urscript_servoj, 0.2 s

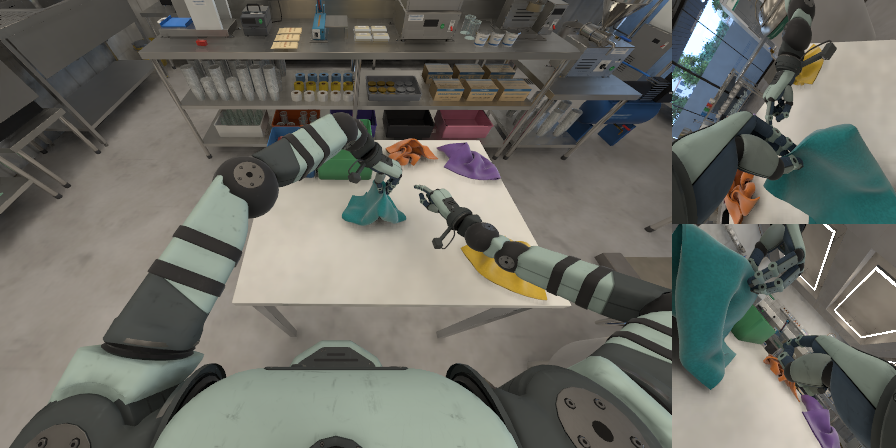R joints 74 73 71 108 -20 14 -101, 566 -271 872, 58 23 -78, 73 27 62, 0, tips 27 65 79, 24 92 102, 4 34 54, -9 32 50. L joints 101 -10 65 41 33 -46 -100, 564 -147 930, 0 -7 -100, 1 100 -7, 4, tips 12 -24 105, 18 -42 105, 3 -41 106, -10 -39 103. Torso joints 690. Base. Head 0 56. Camera 126 -3 1411, 56 0 -83, 0 -100 0
servoj([1.2942, 1.2782, 1.2478, 1.8902, -0.3455, 0.2461, -1.7641]) # right
rq_move(255) # right
set_thumb([0.027, 0.065, 0.079]) # right
set_index([0.024, 0.092, 0.102]) # right
set_middle([0.004, 0.034, 0.054]) # right
set_ring([-0.009, 0.032, 0.050]) # right
servoj([1.7633, -0.1825, 1.1301, 0.7088, 0.5786, -0.8048, -1.7492]) # left
rq_move(241) # left
set_thumb([0.012, -0.024, 0.105]) # left
set_index([0.018, -0.042, 0.105]) # left
set_middle([0.003, -0.041, 0.106]) # left
set_ring([-0.010, -0.039, 0.103]) # left
set_torso([0.690])
set_base([0.000, 0.000, 0.0000])
set_head([0.0000, 0.9778])

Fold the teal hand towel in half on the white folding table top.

set_thumb([0.027, 0.065, 0.080]) # right
set_index([0.024, 0.093, 0.102]) # right
set_middle([0.005, 0.034, 0.054]) # right
set_ring([-0.008, 0.032, 0.050]) # right
servoj([1.7605, -0.1826, 1.1288, 0.7170, 0.5796, -0.7958, -1.7482]) # left
rq_move(254) # left
set_thumb([0.016, -0.056, 0.091]) # left
set_index([0.016, -0.022, 0.095]) # left
set_middle([0.004, -0.029, 0.100]) # left
set_ring([-0.010, -0.038, 0.102]) # left
set_base([0.000, 0.000, 0.0006])
